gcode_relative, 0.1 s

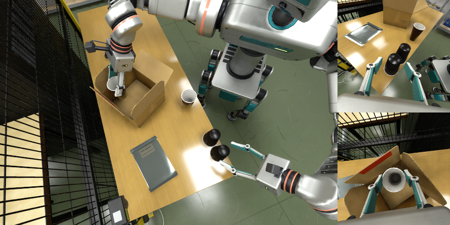R 660 -500 183, 34 -27 -90, -63 -78 0, 68. L 719 17 99, -18 -75 -64, -97 24 0, 76. Camera 881 -150 721, -34 -18 -92, -41 91 -3

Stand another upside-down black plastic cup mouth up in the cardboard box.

T1 G91 G1 X0.6 Y-0.1 Z-16.7 A0.0 B0.1 C0.2 S67.9
T2 G91 G1 X-1.5 Y-5.5 Z-5.6
